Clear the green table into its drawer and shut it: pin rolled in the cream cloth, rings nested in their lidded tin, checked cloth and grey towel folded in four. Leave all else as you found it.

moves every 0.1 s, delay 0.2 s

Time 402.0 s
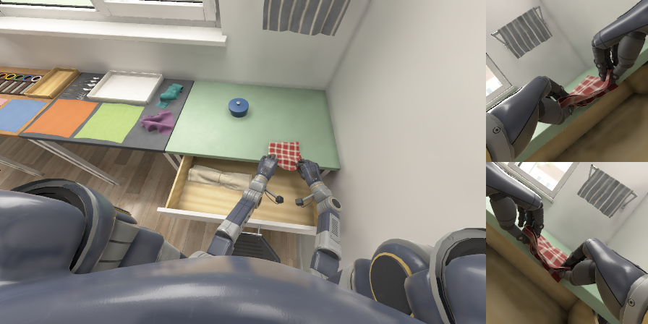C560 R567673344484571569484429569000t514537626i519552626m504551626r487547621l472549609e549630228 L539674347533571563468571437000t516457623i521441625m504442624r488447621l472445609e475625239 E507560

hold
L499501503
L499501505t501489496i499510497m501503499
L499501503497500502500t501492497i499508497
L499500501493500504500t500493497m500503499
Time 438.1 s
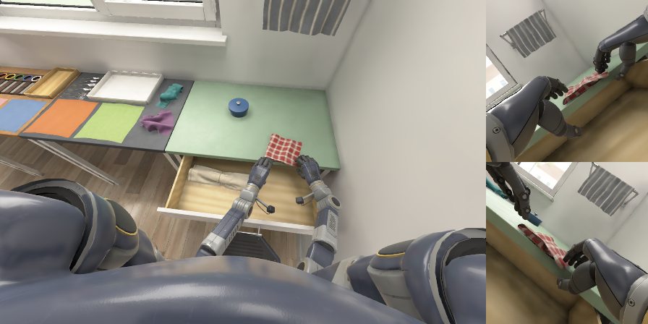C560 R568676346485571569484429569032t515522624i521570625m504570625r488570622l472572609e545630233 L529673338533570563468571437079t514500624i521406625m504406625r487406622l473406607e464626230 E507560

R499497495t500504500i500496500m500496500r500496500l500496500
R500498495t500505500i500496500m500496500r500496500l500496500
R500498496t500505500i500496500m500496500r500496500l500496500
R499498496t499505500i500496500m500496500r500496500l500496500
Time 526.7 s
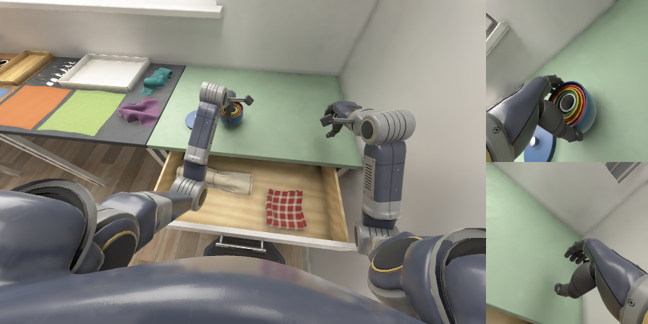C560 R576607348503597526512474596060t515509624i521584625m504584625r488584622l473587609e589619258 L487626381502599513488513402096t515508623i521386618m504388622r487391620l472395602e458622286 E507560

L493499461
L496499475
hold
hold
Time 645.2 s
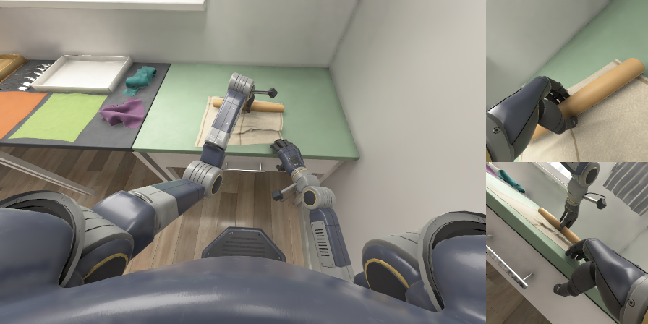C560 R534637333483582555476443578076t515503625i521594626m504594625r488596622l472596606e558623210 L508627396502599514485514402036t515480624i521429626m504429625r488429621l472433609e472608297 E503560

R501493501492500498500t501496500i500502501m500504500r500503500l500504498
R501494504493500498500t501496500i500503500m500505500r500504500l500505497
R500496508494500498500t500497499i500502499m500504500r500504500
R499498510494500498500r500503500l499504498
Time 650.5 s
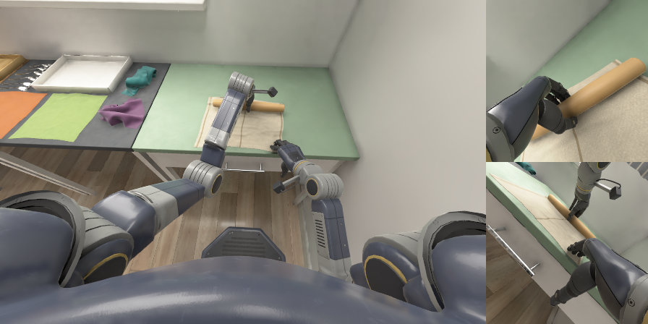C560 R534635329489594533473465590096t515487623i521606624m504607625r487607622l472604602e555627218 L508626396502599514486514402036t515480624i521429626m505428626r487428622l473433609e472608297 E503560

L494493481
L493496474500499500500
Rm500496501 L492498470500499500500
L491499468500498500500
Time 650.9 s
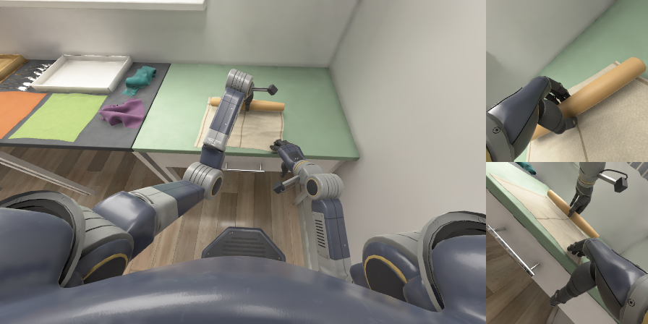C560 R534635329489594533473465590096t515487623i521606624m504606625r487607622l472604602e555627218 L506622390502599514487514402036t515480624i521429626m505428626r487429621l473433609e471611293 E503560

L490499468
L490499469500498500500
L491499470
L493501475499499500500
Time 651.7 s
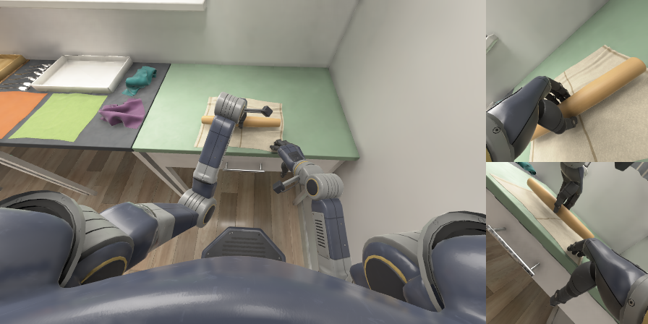C560 R534635329489594533473465590096t515487623i521606624m504606625r487607622l472604602e555627218 L499623367502599514491514401036t515480624i521429626m505428626r487429621l473433609e465622279 E503560

L500506498
Rm500497501 L500504498
L500503499
hold
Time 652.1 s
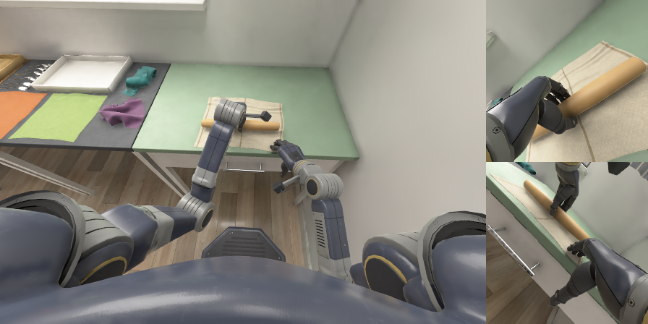C560 R534635329489594533473465590096t515487623i521606624m504606625r487607622l472604602e555627218 L499626367502599514491514401036t515480624i521429626m505428626r487429621l473433609e464623277 E503560

L500501499
hold
hold
hold
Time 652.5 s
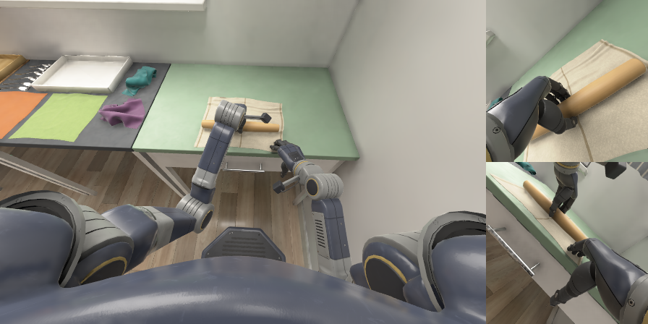C560 R534635329489594533473465590096t515487623i521606624m504606625r487607622l472604602e555627218 L499627367502599514491514401036t515480624i521429626m505428626r487429621l472433609e464624277 E503560

hold
hold
hold
Lt502478495r500502500
Rm501497501
hold
hold
L500499499
Rm500497501
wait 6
Lt501485497i500509498m500504499
Lt500495500i500503500m500501500r500501500
Lt500501500i500499500m500499500r500499500l500499500
Rm500498500 Lt500502500i500498500m500497500r500497500l500497500
Li500498500
hold
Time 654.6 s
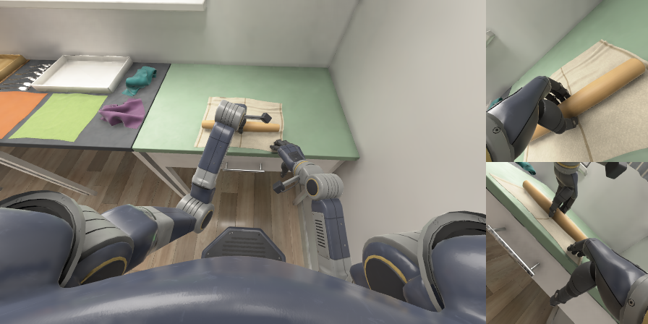C560 R534635329489594533473465590096t515487623i521606624m504606626r487607622l472604602e555627218 L499627367502599514491514401040t516483625i521427626m505427626r487427622l473432609e464624277 E503560

Lt500504500i500494500m500495500r500495500l500494500
Lt500508500i500490500m500491500r500490500l500485501
Lt500507500
Lt500504500r500495500
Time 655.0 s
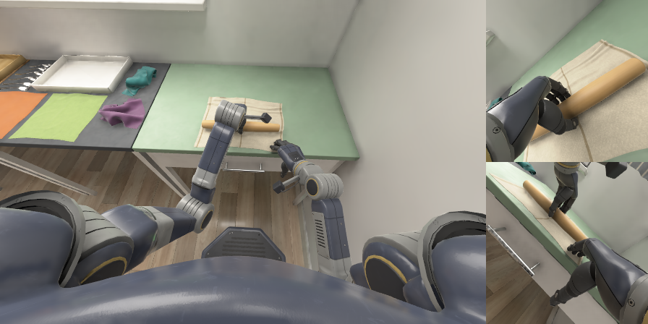C560 R534635329489594533473465590096t515487623i521606624m504606625r487607622l472604602e555627218 L499627367502599514491514401050t516486625i521421626m504421626r487421622l473423609e464624277 E503560

Ll500497500
hold
Lt500504500i500496500m500496500r500496500l501498500
Ll500498500
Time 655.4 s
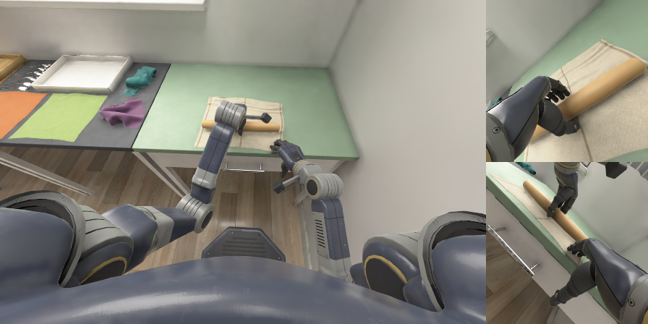C560 R534635329489594533473465590096t515487623i521606624m504606625r487607622l472604602e555627218 L499627367502599514491514401059t515490624i521417626m504417626r487416622l472414610e464624277 E503560

Ll500497499
hold
Rm500497501
hold
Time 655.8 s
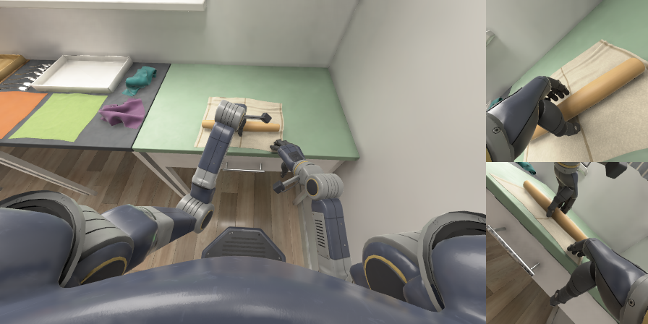C560 R534635329489594533473465590096t515487623i521606624m504606625r487607622l472604602e555627218 L499627367502599514491514401066t515494624i521413626m504413626r487412622l473411609e464624277 E503560

hold
R499502500501500500500t500501501i500499501m500496501r500499500l500499500 L499492499
R499502500502500500500t500503501i500498501m500494501r500497500l500499501 L498484499
R499502500502500501500 L498480498
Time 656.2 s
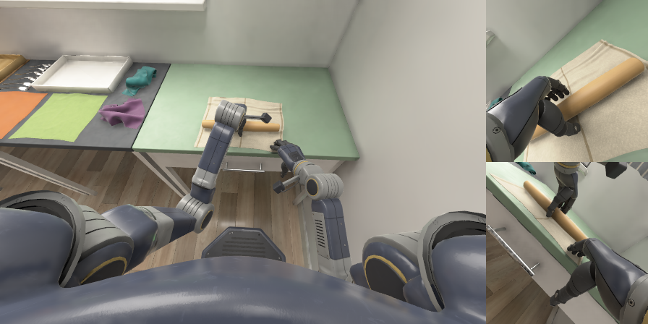C560 R534635329489593534473464589096t515487623i521606624m504606625r487607622l472604603e555627218 L499626367502599514491514401066t515494624i521413626m504413626r487412622l473410609e465623278 E503560

R499502501503500501500t500503501i500498501m500496500r500498500l500499501 L497481497l500499500
R500502501503500501500t500505501i500497501m500499500r500495500l501496502 L494483494502500500500
R500502501503500501500t500502501m500498500r500498500l500499501 L489488489503501500500t500501500i500498500m500498500r500498500l500499500
R499502501503500501500t500505501m500499500r500496500l500497502 L482494481506504500500
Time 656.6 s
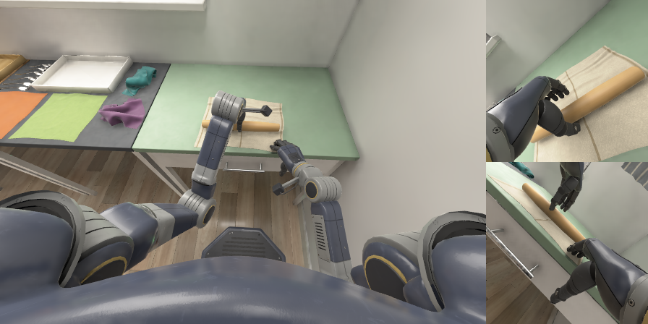C560 R534636330488592538473460588096t515491624i521604625m504603625r487604622l472603603e556626216 L498618366502599514491514401066t515494624i521413626m504413626r487412622l473410609e466622280 E503560

R499502500503500501500t499500500m500497500r500500499l500501500 L476499476509506499500t500502500i500498500m500497500r500497500l500499500
R499502500503500501500t500503501m500499500r500497500l500497501 L473502472510506498500
R499501501503500501500t500508501i500496501m500498500 L471503471511506497500t500502500i500498500m500498500l500498499
R500501501504500501500t500499500i500499500m500499500 L471503470511506498500
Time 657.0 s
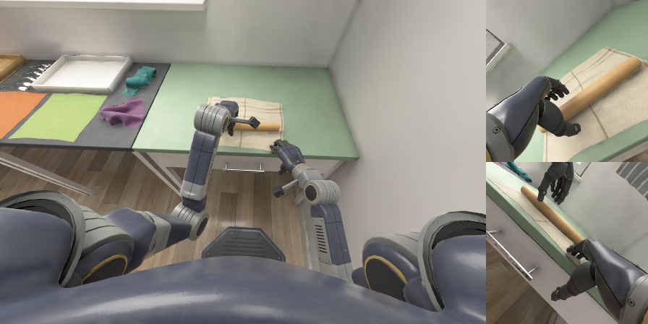C560 R534636330487589543474455586093t515495625i521603625m504602625r487600621l472600605e556625213 L490616358504597525485525404070t515495625i521411626m504410626r487410622l473408608e460626272 E503560

R500501501504501500500t500503500i500499500m500498500 L472504471510506498500t500503500i500497500m500498500r500498500l500497499
R500502501503501500500t500496498i500501499m500497500r500501500l500501500 L474506474510507498500l499497499
R500502501503500501500t500500499i500500499m500496500r500499500l500500501 L476508478510507498500
R500502501503500501500 L479511484509505498500
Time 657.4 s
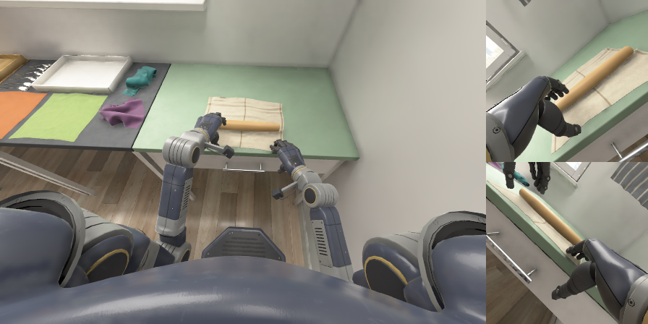C560 R534637332486586548475450583086t515498625i521599626m504600625r487598622l472599605e557624211 L477618345512591541476542413075t515498625i521408626m504408626r487408622l473407608e447631243 E503560

R500502501503500501500t500501500i500501499m500497500r500498500l501498501 L482514489509505497500
R500502501503500501500 L485517494509505497500
R499502502504500501500t500502500i500502499m500498500r500498500l500499500 L486519498508504497500
R499502502504500501500i500505498m500499500r500498500 L488519499508504496500
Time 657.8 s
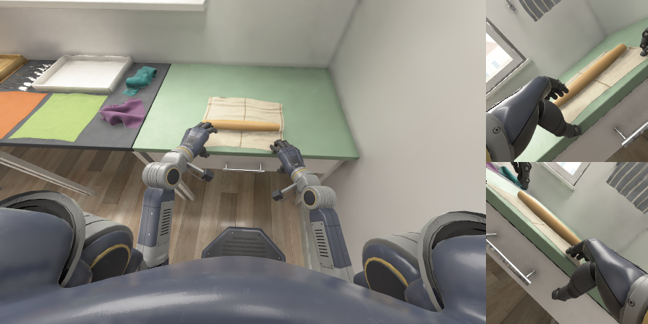C560 R534637332484584552476445580085t515497625i521597627m504596625r488597622l472597606e558623210 L469623341518584551471554421076t515499625i521408626m504408626r487407622l472406608e443628228 E503560

R500502501503500501500t500507501i500503499m500498500r500498500l500499501 L489518499508504497500
R500502501503500501500t500501500i500500499 L492516499505503498500
R499501501503500501500t500501500i500502499m500499500 L496514499502501499500
R500501501503500501500t500505500m500498500 L499512500501500500500
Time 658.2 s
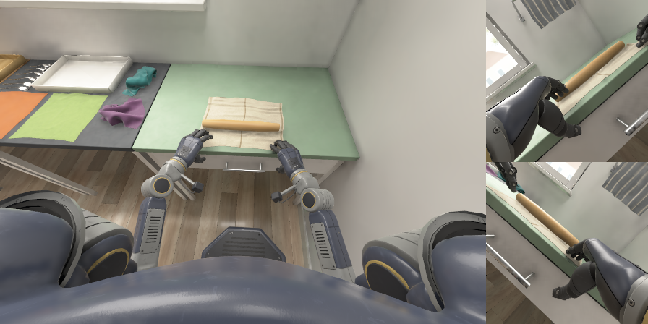C560 R533637333483580557477440577079t515502625i521597627m504595625r488595622l472596607e560622209 L464632341525577559470564429076t515499625i521407626m504408626r487407622l472406608e438623217 E503560

R500502501503500501500t500500499i500501498m500498500r500498500l500499501 L500511499
Rt500499500i500500499m500499500r500499500 L500506499
R500500500501500500500t500506500i500501500m500496500r500498500l500498501
Rt500499500i500501499m500499500r500499500l499500500
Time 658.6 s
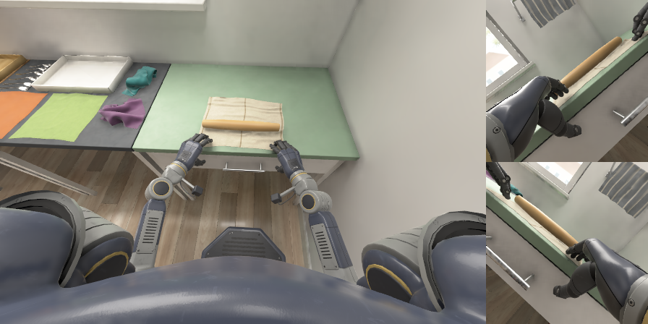C560 R533638334482578560478437574077t515503625i521597627m504594625r488594622l472595607e562622208 L464636340525577559470564430076t515499625i521407626m504408626r487407622l472406608e436623217 E503560

Ri500498499l500501500
Ri500499499
Ri500497500
R501500500t500505500i500499500m500498500r500497500l500498501 L501500500
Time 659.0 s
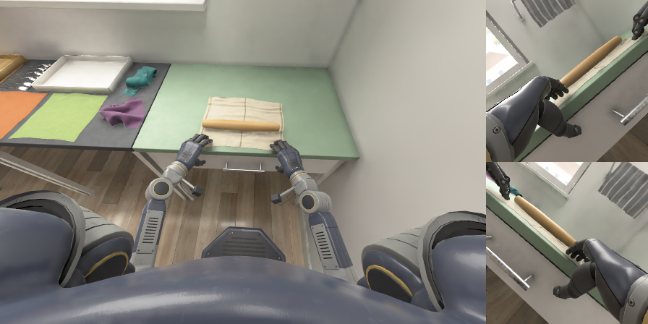C560 R533638334482577561478436574078t515502624i521596625m504594625r488593622l472594608e562622208 L464636341525577559470564430076t515499625i521407626m504408626r487407622l472406608e436623216 E503560

Rt500512501i500495501m500496501 L502500500
Rt500501500i501500500m500499500r500498500
Rt500495500i500497500r500502500l500502499
Rr500503500
Ri500497499
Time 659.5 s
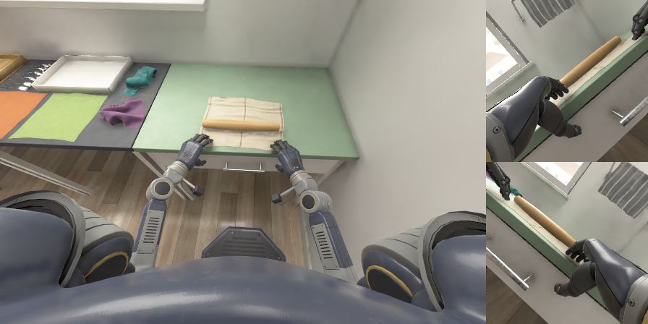C560 R533638334482577561478436574071t515508625i521594626m504593625r488590622l472592608e563622208 L464636341525577559470564430076t515499625i521407626m504408626r487407622l472406608e436623217 E503560

Rm500499501
Ri500497500
Rm500498501 L500501500
L500502500
Rm500498500 L500502500
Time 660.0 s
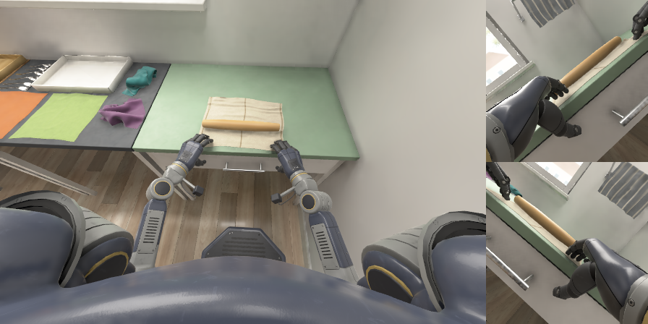C560 R533638334482577561478436574076t515502625i521593625m504593626r488593622l473591608e563622208 L464636341525577559470564430076t515499625i521407626m504408626r487407622l472406608e436623217 E503560

L500502499
hold
Rm500498500
Ri500498501
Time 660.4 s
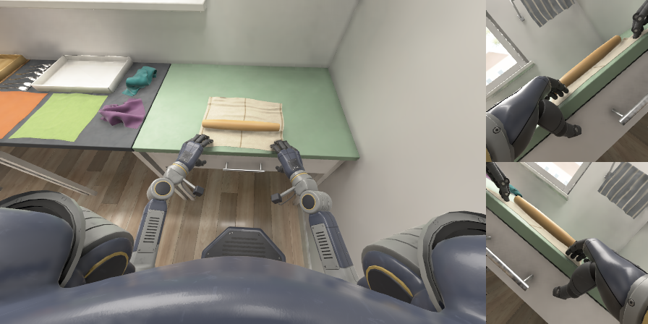C560 R533638334482577561478436574076t515502625i521592625m504593626r488593622l473591608e563622208 L464637341525577559470564430076t515499625i521407626m504408626r487407622l472406608e436623217 E503560

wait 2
R500502499 L501501500
L501502500
L500502500
Rm500498499
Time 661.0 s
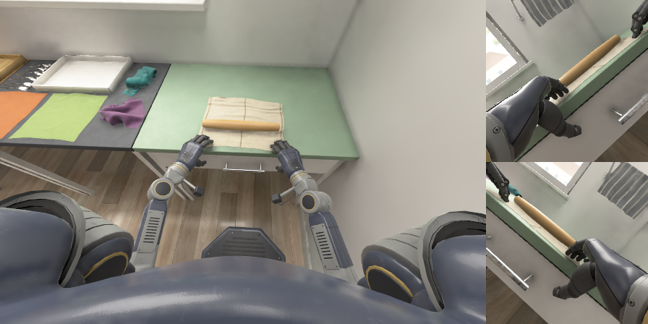C560 R533638334482577561478436574076t515502625i521593626m504593626r488593622l473591608e563622208 L464638341525576559470564430076t515499625i521407626m504408626r487407622l472406608e436623217 E503560

L500502499i499501499
Ri500497500m500498500 L500503499
Rm500498500 L500503500
L500503500
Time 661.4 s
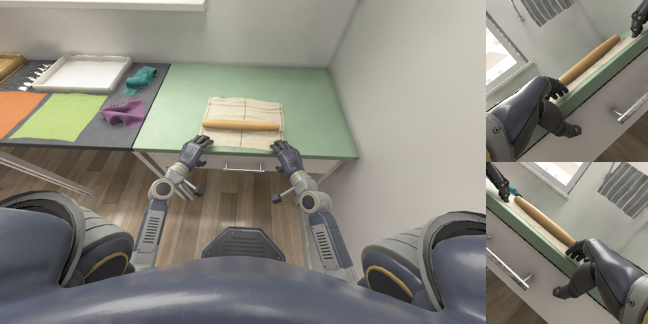C560 R533638334482577561478436574075t515502625i521593626m504592625r488593622l473591608e563622208 L464638341525576560470565430077t515499625i521407625m504407625r487407622l472406608e436622217 E503560

Li500502500m499502500
hold
Lm499503500
Rm500498501 Li500503501
Ri499496500
Lm500504500
Rm500499500 L499503499i500504501
R500502499i500497500 L499503498
hold
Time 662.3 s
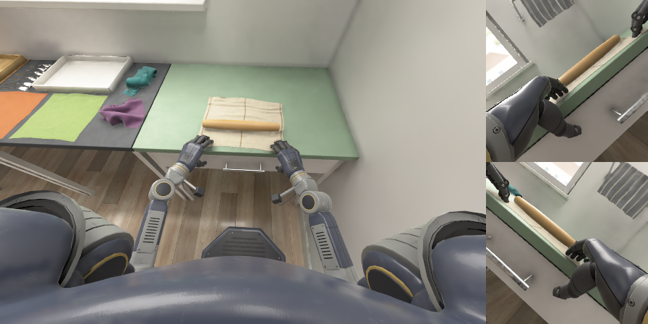C560 R533638334482577561478436574075t515502625i521592625m504592625r488593622l473592608e563622208 L464638341525576560470565430077t515499625i521407625m503406625r487407622l472406608e435622217 E503560

R500502498 L500502497m501504500
R500501497i500497501 L500503496i501505500m501505500
R500501497 L499503496
R500501497 L499503496i500505500
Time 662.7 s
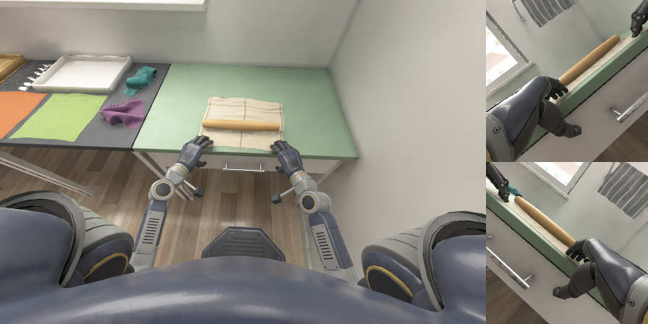C560 R533638334482577561478436574075t515502625i521592625m504593625r488593622l473592608e563622208 L464638340525576560470565430077t515499625i521406626m504407625r487407622l472406608e435622216 E503560

R500502497 L500503496i500505500
R500502496 L500503495m500505500
R500501496 L499503495
R500501496 L499503495i500505501
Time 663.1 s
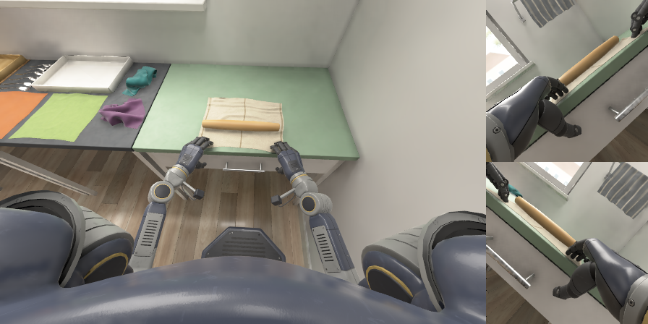C560 R533638333482577561478436574076t515502625i521593625m504593625r488593622l473592608e563621207 L464638339525576560470565430077t515499625i521407625m504407625r487407622l472406608e434621215 E503560

R500502497i501495500m501497500 L499503495
R500502497 L500503495i499506501
R500502496 L500503496
R500502496 L499503496m499505500
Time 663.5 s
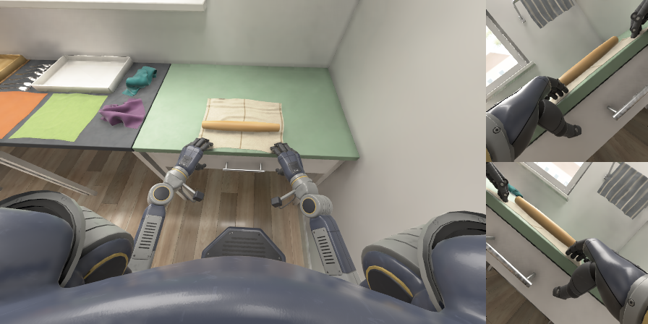C560 R533638331482577561478436574076t515502625i521593625m504593625r488593622l473592608e564620206 L464638337525576560470565430077t515499625i521407625m504407625r487407622l472406608e434620213 E503560

R500502497m500498501 L499503495
R500502497i499495501 L499504495
R500502496 L499503495m500505500
R500502496m499497500 L499503495
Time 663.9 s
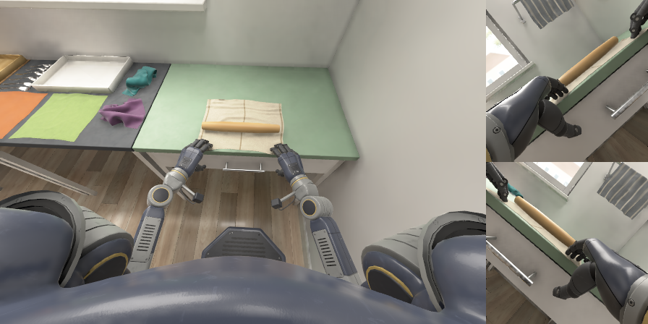C560 R533638330482577561478436574076t515502625i522592625m505593625r488593622l473592608e564620205 L464638336525576560470565430076t515499625i521408625m504408625r487407622l472406608e433619212 E503560

R500502497 L499503496
R500502497 L500504496m501505500
R500502496 L500503495
R500502496m500497499 L499503495
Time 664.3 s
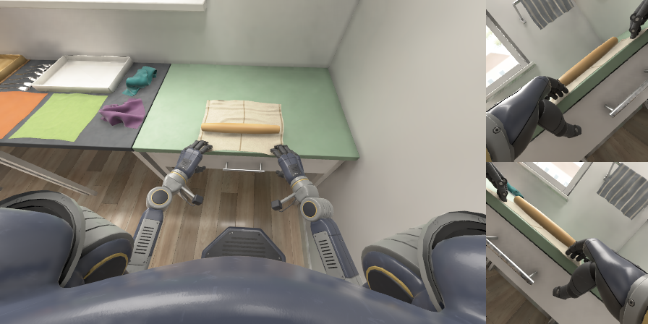C560 R533638329482577561478436573076t515502625i521593626m504593626r488593622l473592608e565619203 L464638335525576560470565430076t515499625i521408625m503408625r487407622l472406608e432618210 E503560

R500502497 L499503495i501506501
R500502497 L499503496
R500502497 L500503496i500506500
R500502497i500495500m501498500 L500504496i500506500m500504501
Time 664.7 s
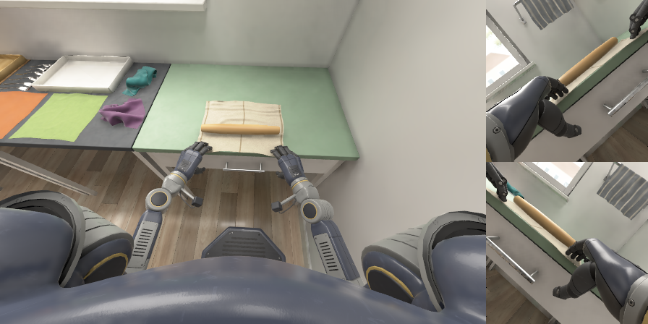C560 R533638328482577561478436574075t515502625i521592626m504592625r488593622l473592608e565618202 L464638333525576560470565430076t515499625i521408626m504408625r487407622l472406608e431617209 E503560

R500502497 L499504496
hold
R500502498 L499503497
hold
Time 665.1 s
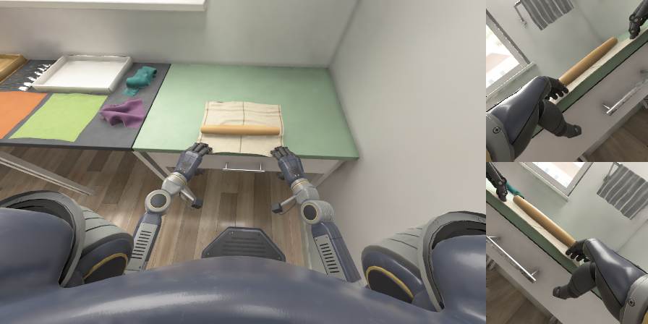C560 R533638327482577561478436574075t515502625i521592625m504592625r488593622l473592608e565617202 L464638332525576560470565430076t515499625i521408625m504408626r487407622l472406608e431616208 E503560

Rm500499501 Lm500504499
L500504499
Li499505500
Ri499496500
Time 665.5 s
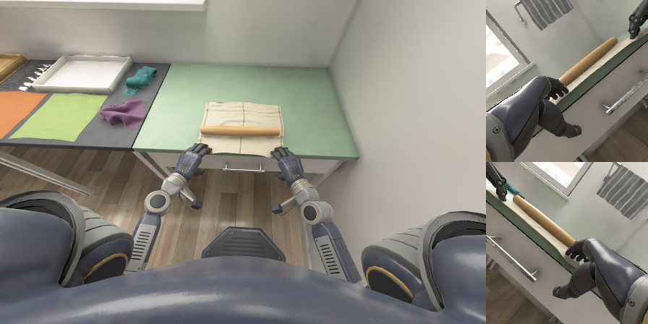C560 R533638327482577561478436574075t515502625i521592625m504592625r488593622l473592608e565617201 L464638331525576560470565430076t515499625i521408625m504408625r487407622l472406608e430616207 E503560

Li500504500
Rm499498500
Rt500503500i500496501m500496500r500496500l500499501 Lt500496500i500503500m500505500r501503500l500503501
R500502501501500501500m500499500r500493500l500496501 L500502500501500499500i500505500m500502500r501507500l500506502
R500501503503500501500t500499500i500498500r500499500l500497501 L501502501503500499500t499500500i500503501m500500501r500502500l500504501
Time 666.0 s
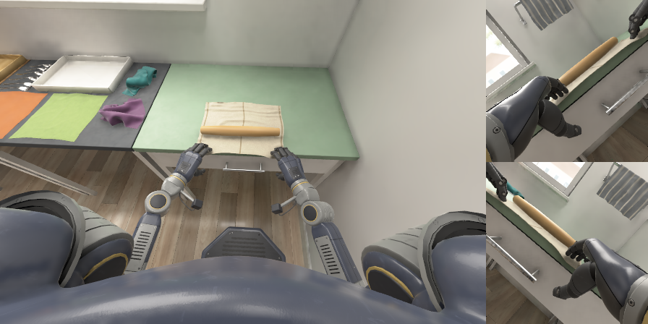C560 R533638327482577561478436573074t515502625i521591625m504592625r488592622l473592608e566617201 L464638332525576560470565430075t515498625i521408625m504408625r487408622l472407608e431616207 E503560

R499501504504500501500t500503500i500496500m500495500r500497500l500497501 L501501502503500499500t500496500i500506501r500504500l500503501
R500500504504500501500t500508500r500495500l500495500 L501500503503501498500t500496500i500507500r500505500l500505500
R500499503504500501500i500495500m500495500r500495500 L501500503504501498500i500505500r500505500
R499499503505500502500t500509500i500490500m500490500r500495500l500496500 L501500503504500498500t500492500i500509500r500505500l500504500
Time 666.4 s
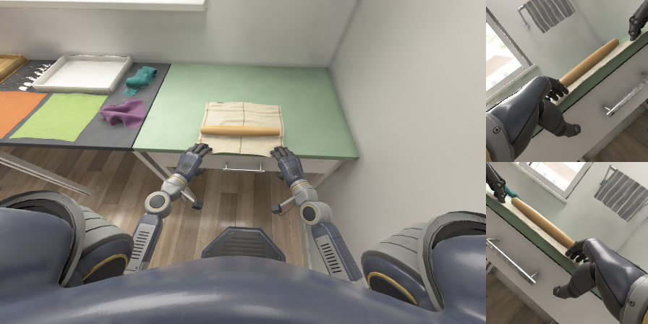C560 R533637328480573566479432570067t515506625i521588625m504588625r488586622l473587610e571617203 L464638332528572563471569434069t515494625i521412625m504408626r488414622l473413610e431616208 E503560

R499499503505500502500t500501500i500498500m500498500 L501499503504500499500t500496500i500506500m500500499r500505500l500504500
R499499503504500501500t500498500i500499500m500499500r500499500 L501498503504500499500t500491500i500510500r500505500l500504500
R499499503504501501500t500502500i500495500m500495500r500495500l500496500 L501499502503500498500t500499500i500501500m500501500r500499500l500498500
R499498503505500501500t500509500i500489500m500488500 L501499502503500498500t500501500i500501500m500501500r500501500l500499500
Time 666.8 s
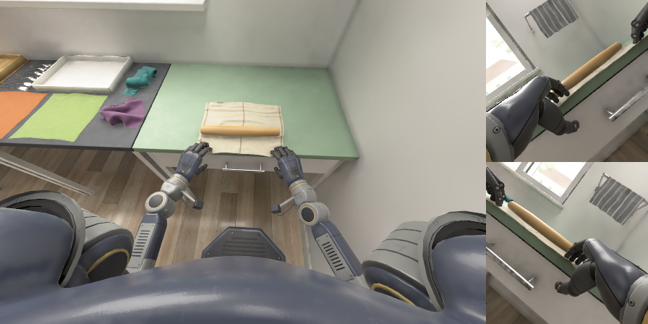C560 R532637329479568570480427565056t515513625i521583626m504583626r488582622l473583610e576616205 L465637334529568567473573438060t515488625i521417625m504408625r488420622l473419609e434617208 E503560

R499498502503500501500t500504500i500498500m500499500 L501498502503500499500t500497500i500505500m500509500r500505500l500504500
R499499501t500500499i500499500m500498500 Lt500490500i500511500m500512500r500505500l500510500
R500499501501500500500t500504500i500494500m500494500r500495500l500496500 L500498501i500505500m500512500r500505500l500504500
R499498501t500504500i500494500m500494500 L500498501501500499500t500495500i500506500m500512500r500505500l500504500
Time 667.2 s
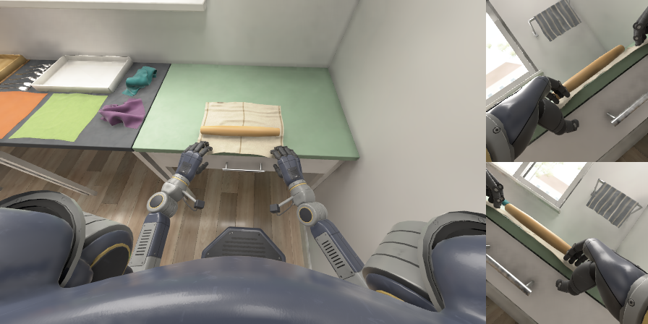C560 R532636331478565573482424562047t515516625i521578626m504579626r488577622l473579609e580616207 L465636335530564570474576441048t515483625i521423626m504416625r488424622l473423610e439618208 E503560

R499498501501500500500t500505500i500494500m500494500r500495500l500496500 L500499501t500497500i500506500m500512500r500506500l500504500
R499499501501500501500t500505499i500493499m500493499r500495500l500496500 L501498501t500497500i500506500m500511500r500505500l500504500
R500499501t500505500r500495500l500496500 L501498501501500500500t500496500i500507500m500505500r500504500l500504500
R500499501t500504500i500494500m500494500r500495500l500496500 Lt500495500i500507500m500506500r500505500l500505500
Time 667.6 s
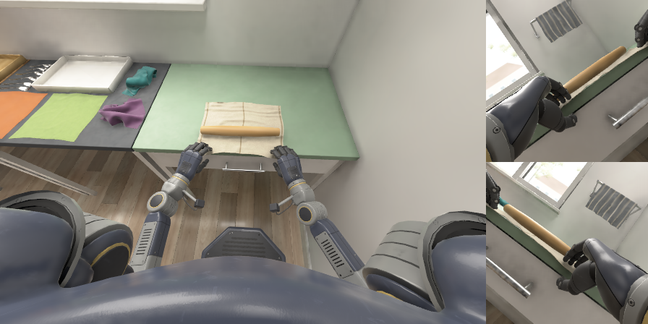C560 R532635332478563574481423561037t515521625i521572626m504572626r488572622l473575609e580617208 L465636336531563571475577442034t515477625i521428626m504428626r488430622l473427610e439619209 E503560

R500499501501500500500t500503500i500495500m500494499r500495500l500496500 L500500501t500499499i500503499m500502499r500505500l500506500
R499499501500500500500t500504500i500495500m500494500r500495500l500495500 L501500501t500494499i500506499m500504499r500506500l500507500
R499499501497500499500t500504500i500495500l500495500 L501500501497500501500t499496500i500506499m500506499r500503500l500503500e485499502
R499498501494500498500t500504500i500494500m500494500r500496500l500495500 L501499501494501502500t500496499m500502499r500504500l500503500e474498504
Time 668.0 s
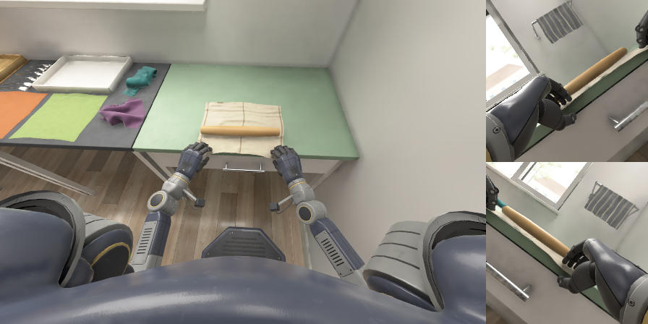C560 R531634332477562575482422559026t515526624i521567626m504567626r488566622l472570609e581617209 L466635336531563572475578443026t516473624i521432626m504432626r488435622l473433610e439619209 E503560

R499498502493500498500t500505500m500495499l500496500 L500499501492501503500t500501501i500502500m500501500r500502500l500501500
R499498502493500498500i500494499m500494499r500496500l500495500 L500498501493500503500t500497501i500507500m500505500r500503500l500503500
R499499502493500498500t500504500 L501498502494500503500t500497500e481498507
R499498502493500498500t499504500i500495499m500494499r500497500l500497500e466506500 L501497502494500503500t500494500i500508499m500505500r500504499l500503500e492501507
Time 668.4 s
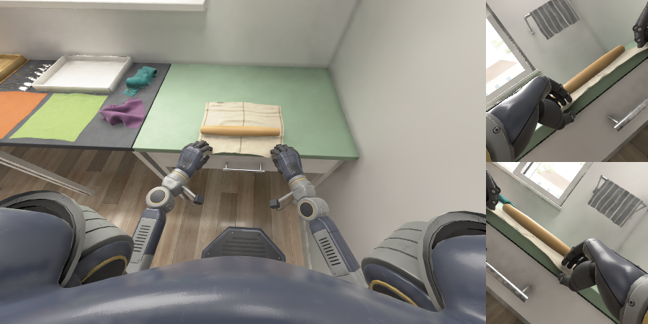C560 R531633333479569569480428566016t516532624i521562626m504563626r488561622l472563610e569619206 L466634337529570565472571436019t515470625i521435626m504435625r488438622l473438610e428618212 E503560

R499498501492499498500t500504499m500497499r500495500l500495500 L502498502493500503500i499504499m500506500
R499499501492499497500t501510497i500492498m500495498r500495500l500495500 L501499502493499503500t500495499i499506498m500502499r500505500l500504500
R499499501492500497500t502516494i499489496m500494497r500495500l500495500 L501499501492499503500t501488496i499510497m500504498r500505500l500505500
R500499501492500498500t501515494 L500499501492500503500t502482493i499513496m500505497
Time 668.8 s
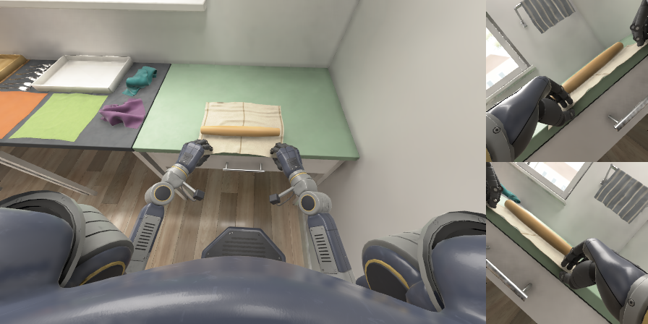C560 R531632333481576562478435572009t515536624i521559625m504560626r488556622l472558610e560621207 L467633337527576560470565431009t515464625i521440626m504440626r488442621l473440610e428619214 E503560

R500499501492500498500m501496498 L500499501492500504500
R500499501493500498500t501508497 L500500501493500504500r500501500
Lt502490496i500511496
R500500500498500500500t501508497i500491497m500497499 L499501499r500501500
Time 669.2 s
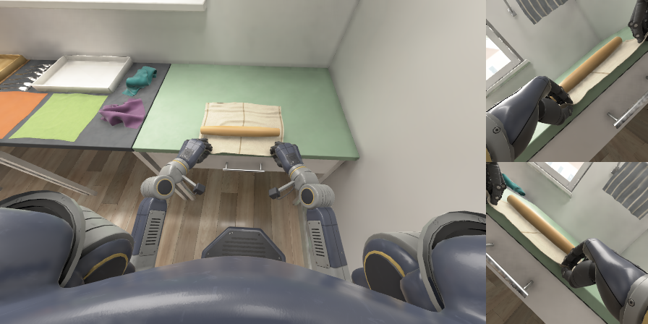C560 R531632334484583554476444579000t516544621i520556625m504557624r488553622l472555610e554624211 L467632338522583551467556424000t515456622i520443625m504443624r488447621l473445610e436623218 E503560

Lt501493497i500509497m501501500l500501500
hold
Rt501509497r500499500 Lt501492497i499510497
Rm500497500l500499500 Lt501491497m500502500
Lt501490496i499511496
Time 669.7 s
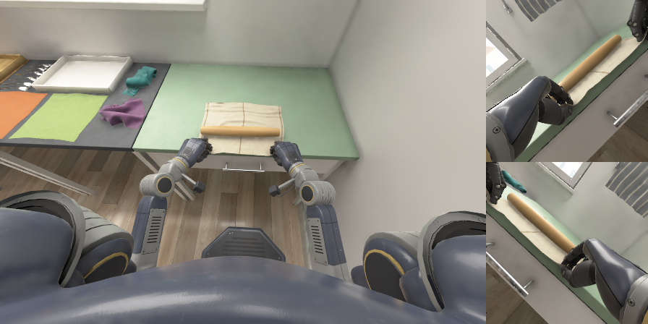C560 R531632334484584552476446581000t516544622i521556625m504556624r488552622l472554610e553625213 L466632337522584550466554423000t515456622i521443626m505444624r488447622l473446610e437624219 E503560

Rt501509496i499490497m500496499 Lt502488495m500503499r500501500
Rr500499500 Li499512496l499501500
Rt501510496l501499500
Rm500496499
Ri500490496r500499500 Lr500501500
hold
R501499500m500495498l500499500 L500499500
